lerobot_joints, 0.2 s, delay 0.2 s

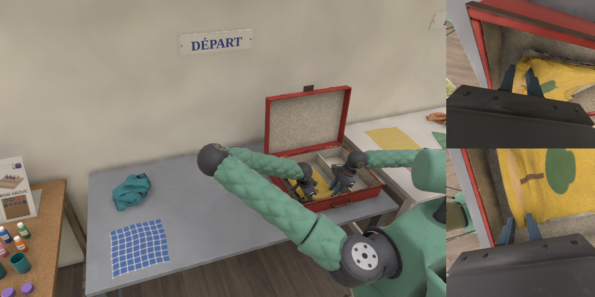R joints 72 54 -83 130 -100 70 -15, 576 -114 67, 3 36 -93, 100 -2 2, 24. L joints 110 37 -125 128 -92 41 -4, 576 31 68, 2 -36 -93, 100 -1 3, 24. Torso joints 621. Base. Camera -268 785 1192, 74 -26 -62, -32 -95 1
{"right_j1.pos": 71.5, "right_j2.pos": 54.5, "right_j3.pos": -82.6, "right_j4.pos": 130.5, "right_j5.pos": -99.7, "right_j6.pos": 70.1, "right_j7.pos": -14.7, "right_grip.pos": 22, "left_j1.pos": 109.6, "left_j2.pos": 37.2, "left_j3.pos": -125.4, "left_j4.pos": 128.3, "left_j5.pos": -92.3, "left_j6.pos": 41.4, "left_j7.pos": -4.2, "left_grip.pos": 22, "t1.pos": 620.5, "forward.pos": 0.0, "left.pos": 0.0, "turn_left.pos": 0.0}

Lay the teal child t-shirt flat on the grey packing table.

{"right_j1.pos": 72.6, "right_j2.pos": 54.5, "right_j3.pos": -81.5, "right_j4.pos": 130.9, "right_j5.pos": -94.5, "right_j6.pos": 72.4, "right_j7.pos": -14.6, "right_grip.pos": 27, "left_j1.pos": 110.2, "left_j2.pos": 38.0, "left_j3.pos": -123.6, "left_j4.pos": 128.7, "left_j5.pos": -85.1, "left_j6.pos": 43.5, "left_j7.pos": -7.9, "left_grip.pos": 27, "t1.pos": 620.7, "forward.pos": 0.0, "left.pos": -0.2, "turn_left.pos": 0.0}
